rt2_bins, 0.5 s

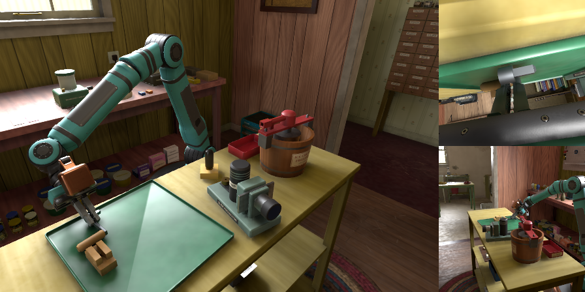R 193 -734 30, 81 -13 -57, 16 99 0, 6. Camera 757 -1060 556, -43 77 -47, 87 49 1

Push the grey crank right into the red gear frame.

0 175 189 167 139 193 118 254
